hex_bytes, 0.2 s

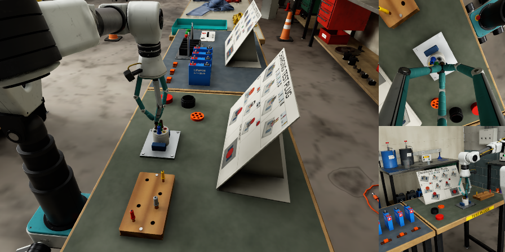R -104 442 653, 0 100 0, -41 0 91, 5, tips 0 -7 199, 8 4 199, -9 6 200. Base. Camera 545, 0 59 81, 100 0 0

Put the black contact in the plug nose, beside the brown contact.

800802845800800800FFF800800800800800800800800800800800800
